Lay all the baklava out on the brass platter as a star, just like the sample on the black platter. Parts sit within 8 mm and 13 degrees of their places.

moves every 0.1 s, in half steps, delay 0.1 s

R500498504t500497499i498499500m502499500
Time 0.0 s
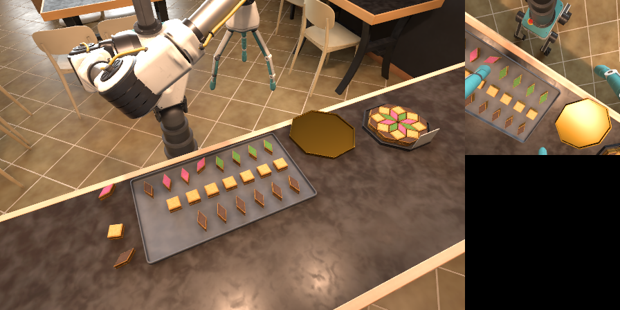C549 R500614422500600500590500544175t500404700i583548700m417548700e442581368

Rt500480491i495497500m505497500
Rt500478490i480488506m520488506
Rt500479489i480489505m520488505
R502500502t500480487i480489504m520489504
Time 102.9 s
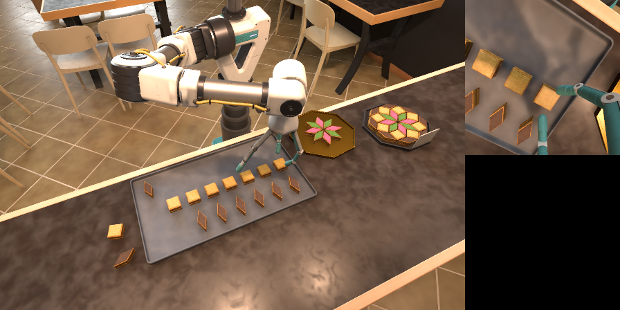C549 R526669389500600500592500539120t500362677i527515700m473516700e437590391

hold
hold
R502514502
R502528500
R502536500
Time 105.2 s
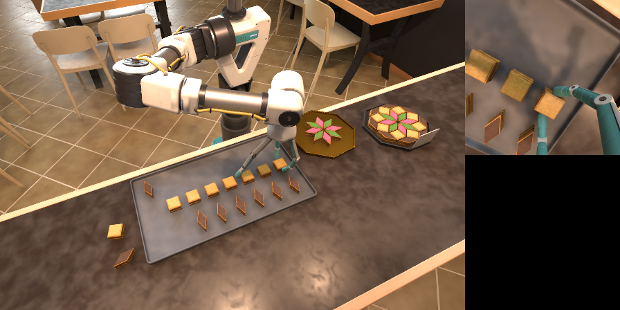C549 R526675388500600500592500538114t500362677i522512702m476513702e438592390

hold
R502474502
R504450504
R519434514498494500500
R540436529500484500500
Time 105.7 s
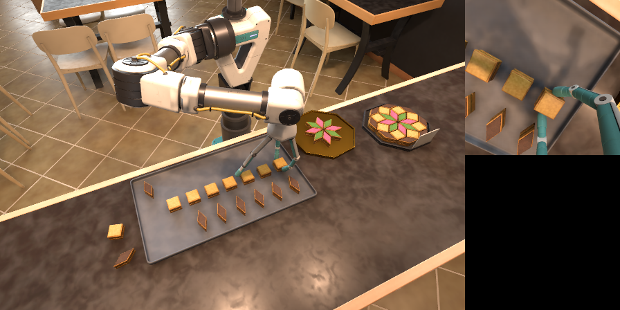C549 R526673388500600500592500538113t500362677i522512702m477512702e438591390

R570448550500472500500e564470501
R599460567500462500500
R621476585500454500500
R638488596500446500500
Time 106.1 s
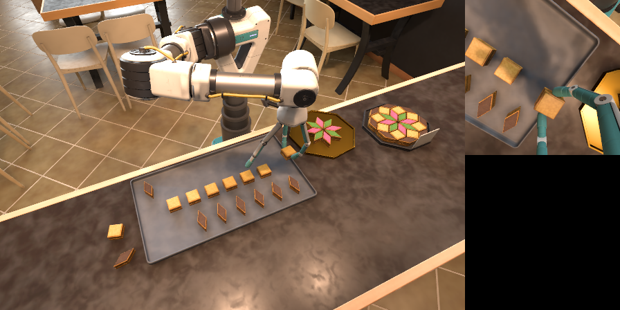C549 R534664394500600500587500549113t500362677i522512702m477512702e446586390

R646496601500444500500
R650498603500442500500
R650498605498442500500
R648500605500442498500
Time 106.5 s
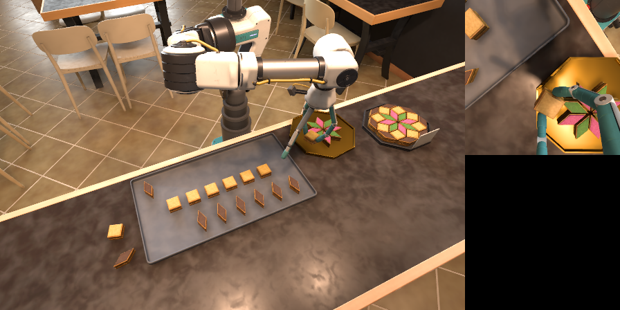C549 R557663408499600500569501572113t500362677i522512702m477512702e470585392

R640506598500444498500
R629516589500448498500
R606526573500458498500
R581532557498468498500
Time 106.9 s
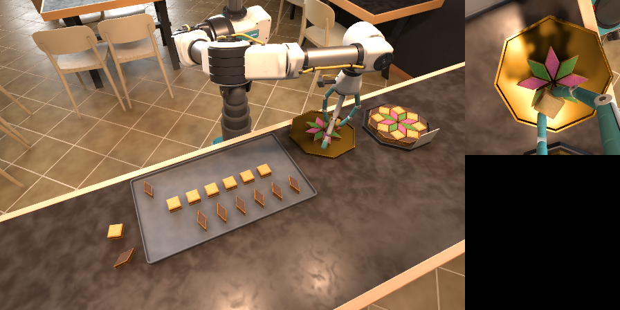C549 R579663423499600500544500590113t500362677i522512702m477512702e495587399

R549524536500480498500
R524514520
hold
hold
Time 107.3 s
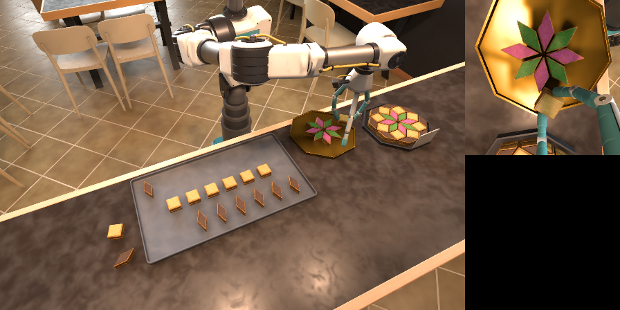C549 R590668430499600500530500595113t500362677i522512702m477512702e505591404

hold
R500512504498496498500
R499526506500494498500
R499534506
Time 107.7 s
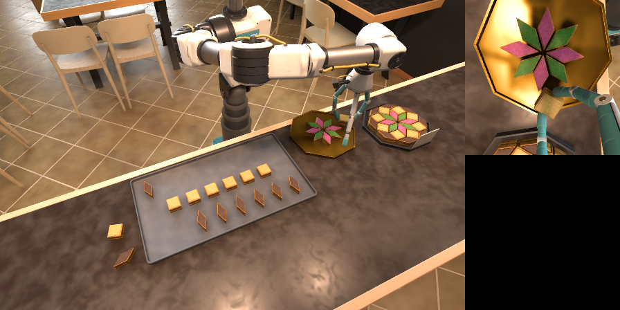C549 R590668430500600500529500596113t500362677i522512702m477512702e505591403

R500532504500496500500
R500524502e502510498
R500516504e502504500
hold
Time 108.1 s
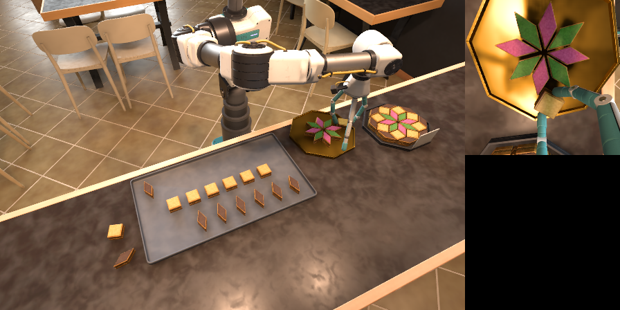C549 R590674430500600500527500596113t500362677i522512702m477512702e505593403

hold
R502500502
hold
hold
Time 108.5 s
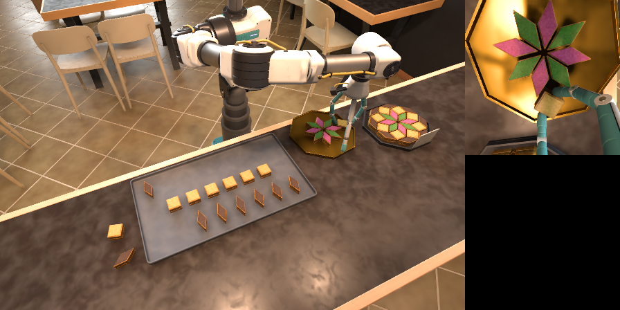C549 R590675431500600500527500596113t500362677i522512702m477512702e506593403

hold
hold
Ri503502500m497502500
hold
hold
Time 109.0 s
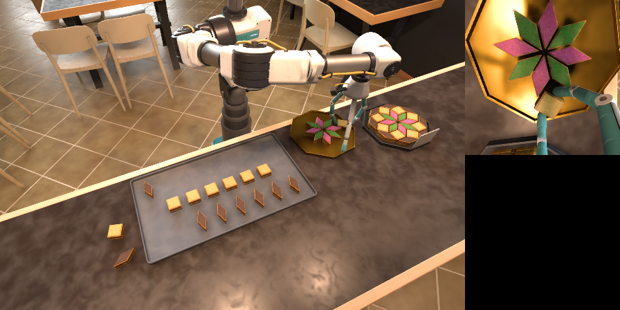C549 R590675431500600500527500596115t500362677i523513702m476513702e506593403

Ri502501499m499501499
Rm499501499
Ri501501499
Ri501501499m499501499
Ri501501499m499501499
Rm499501499
Rm499501499
Rm499501499
Rm499501500
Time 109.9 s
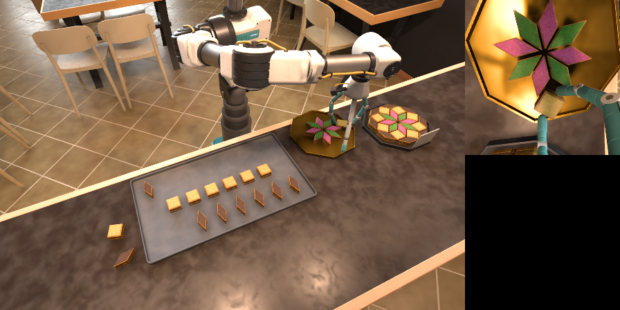C549 R590675431500600500527500596121t500362677i526515700m472516700e506593403

Rm499501500
hold
R502496502501500506500
R504494500505500516500
R508492499508500529500
R508490497509500537500
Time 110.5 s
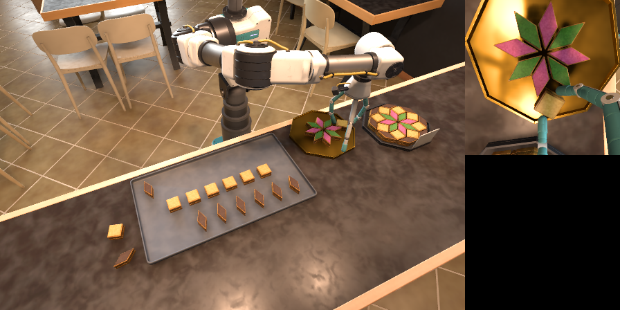C549 R590674430496600501527500596122t500362677i526515700m471517700e507594404

R502490498509500535500
R492492503
R481494506
R475496508
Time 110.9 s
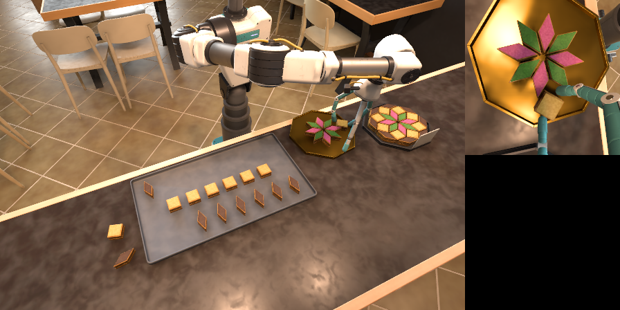C549 R589673430479598506527500596122t500362677i526515700m471517700e516596410

R477496506
R483498507
hold
hold
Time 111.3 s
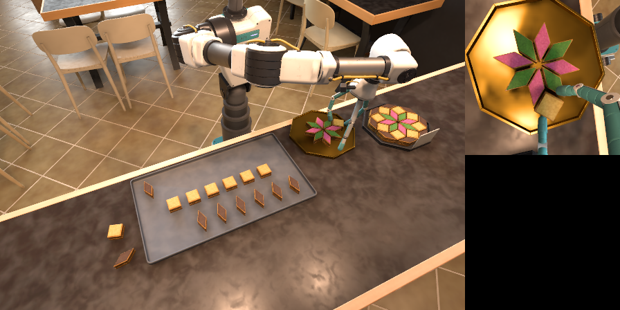C549 R586673431479598506527500596122t500362677i526515700m471517700e514596408

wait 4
R498500504
hold
hold
Ri501501500
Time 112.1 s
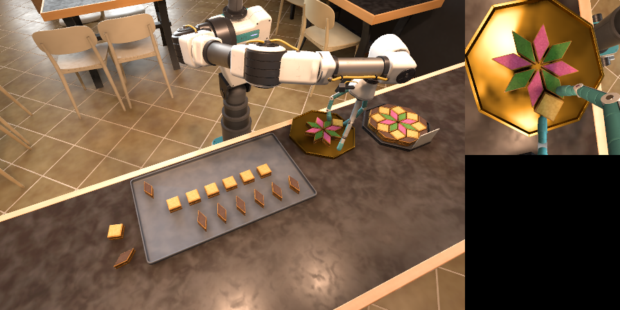C549 R585673431479598506527500596122t500362677i526515700m471517700e513596408

hold
R500498502i502501500
Ri501500500
R502486502i499500500
R504462500i499500500
R496446496500498500500
R479442484500494498500
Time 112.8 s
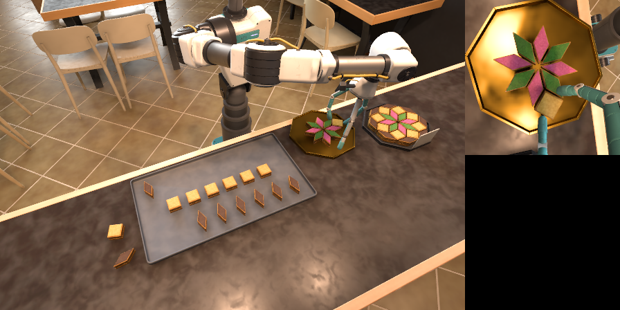C549 R585670431479598506527500596122t500362677i527516700m471517700e513595408

R453452466498486496500
R424466445499478494500
R398478429499472492500
R379486415499468490500
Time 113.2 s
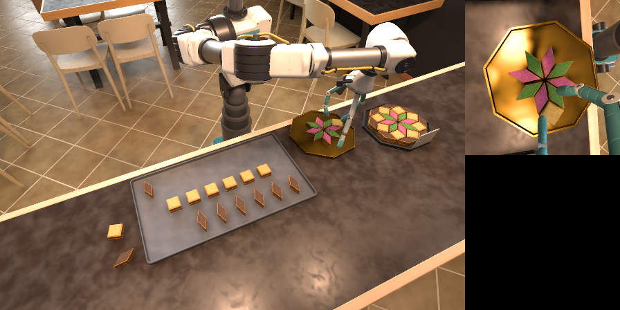C549 R578663425481598504519500598122t500362677i527516700m471517700e507590405

R367492408499466490500
R362496404499464488500
R362496404499462488500
R362498402501462488500
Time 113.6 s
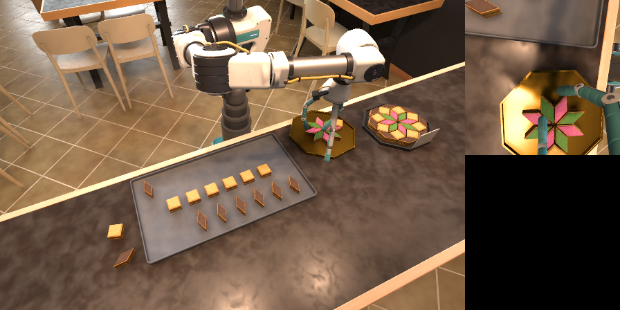C549 R558662410487599500501500600122t500362677i527516700m471517700e483589394

R362498402501462490500
R362498402503462490500e329526483
R365504406501464490500e334526496
R375512413503466490500
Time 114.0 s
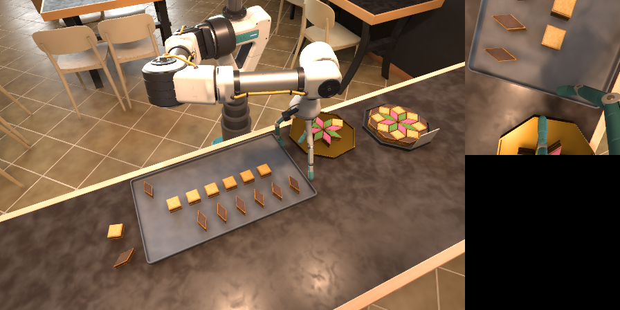C549 R536662394494600499480500598122t500362677i527516700m471517700e455592388

R392524425503470492500
R413534438503476494500
R439532459500484496500
R468522477
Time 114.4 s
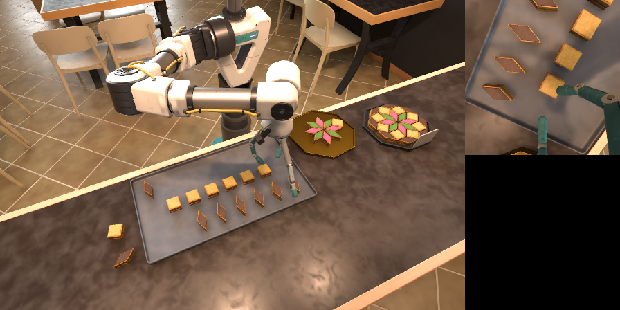C549 R519666382499600500464499593122t500362677i527516700m471517700e433597389

hold
R498502500
hold
hold
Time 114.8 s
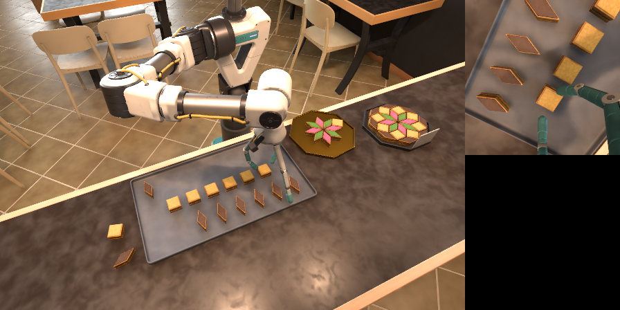C549 R517669380500600500462500593122t500362677i527516700m471517700e429600390

R500514504
R500530504
R500538504
R500532502
R502518502
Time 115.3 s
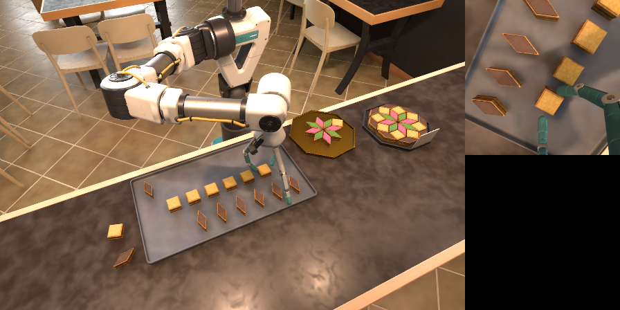C549 R516672380500600500462500593122t500362677i527516700m471517700e428601390

hold
R502502502
hold
hold
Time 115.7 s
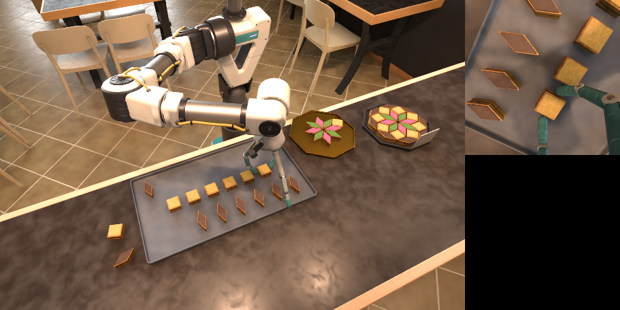C549 R516675380500600500462500593122t500362677i527516700m471517700e428603389

hold
Ri499499501m502499501
hold
Ri499499501
Ri499499501m502499501
Ri498499501
hold
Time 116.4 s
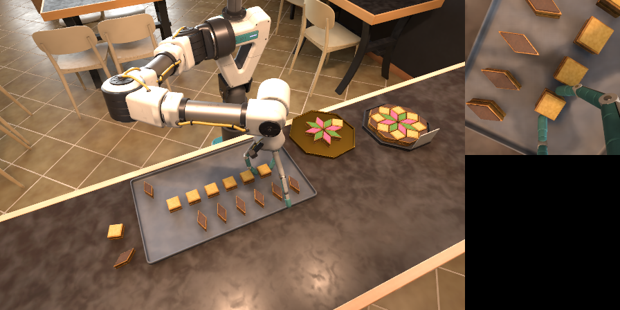C549 R516675380500600500462500593119t500362677i526515701m473515701e428603389

Ri498499500m502499500
Ri497498500m502499500
Rm502499500
Ri497498500m502499500
hold
Ri497499500m502499501
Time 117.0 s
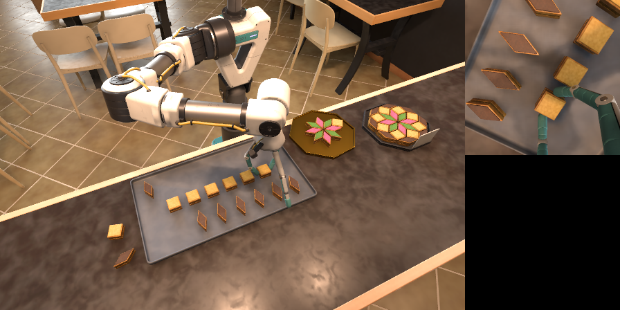C549 R516675380500600500462500593115t500362677i523513702m475514701e428603389

Ri496499500
Rm502499500
hold
Ri497499499
hold
R502498504
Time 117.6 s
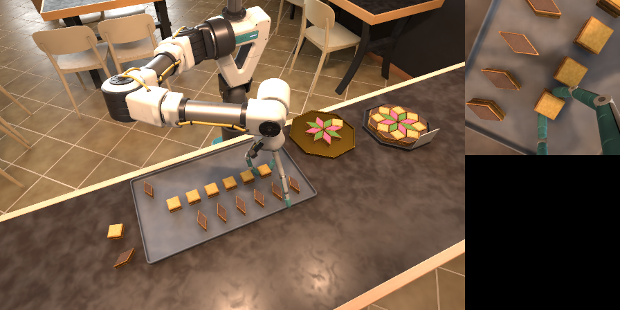C549 R516675380500600500462500593114t500362677i521512702m476514702e428603389

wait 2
R502472502
R504450504
R519434518500498500500
R535436537
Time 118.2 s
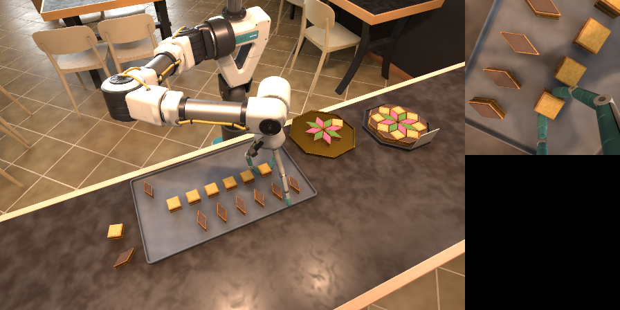C549 R516672380500600500462500593114t500362677i521511702m476513702e428602390

R561448561e557466495
R583460581500496500500e581464493
R604476601
R619486614500494500500
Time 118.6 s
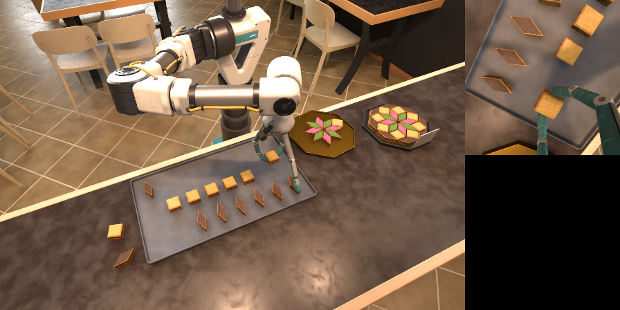C549 R524664388500600500461500592114t500362677i521511702m476513702e436596389

R626494623502494500500
R628496627502494500500
R628498627500494500500
R628498627e646484525
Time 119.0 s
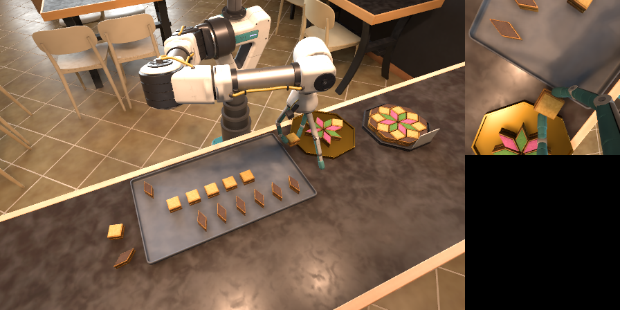C549 R543662405499600500458500591114t500362677i521511702m476513702e457592388

R628498627500494498500e647480537
R628500625e643486544
R620506621500494498500
R609516612
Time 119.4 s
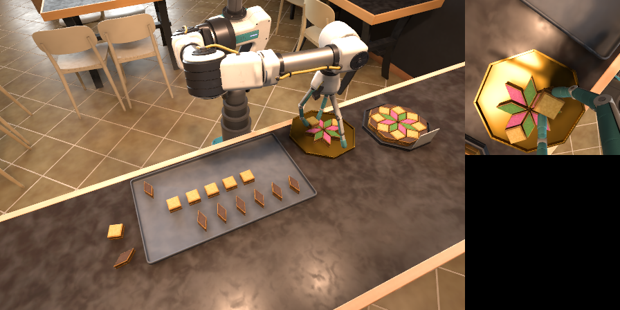C549 R563662424499600500456500590113t500362677i521511702m476513702e481589393

R591526592500496498500
R568530570
R542524544
hold
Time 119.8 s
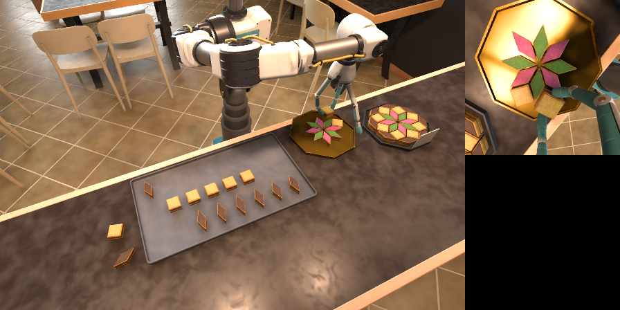C549 R579666440499600500454500589113t500362677i521511702m476513702e500590401

hold
hold
hold
R500516502
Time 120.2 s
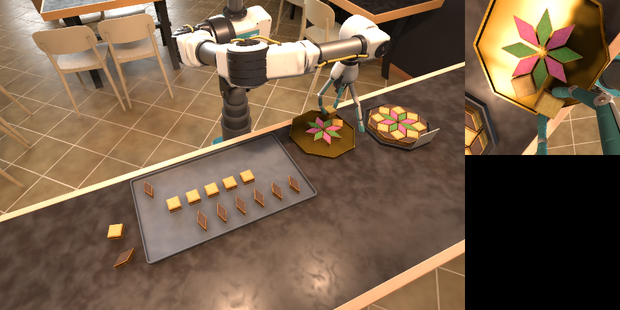C549 R582668442500600500454500589113t500362677i521511702m476513702e503591402

R500530500
R500538500500498500500
R500532500
R500524502
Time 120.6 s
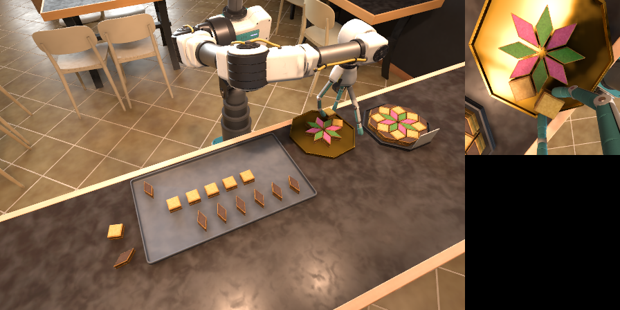C549 R582671442500600500453500589113t500362677i521511702m476513702e503593401

R500516502
hold
R502504502
hold
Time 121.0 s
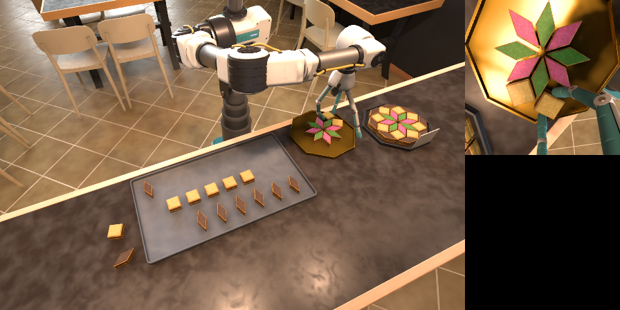C549 R582675442500600500453500588113t500362677i521511702m476513702e503595401

hold
Ri503502500m497502500
hold
Rm497502500
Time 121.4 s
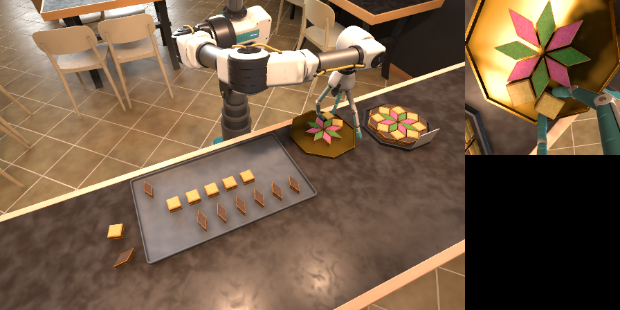C549 R582675442500600500453500588116t500362677i522512702m474514702e503595401

Ri501501499m498501499
Ri501501499
Rm499501499
Ri501501499m499501499
Ri501501499m499501499
Rm499501499
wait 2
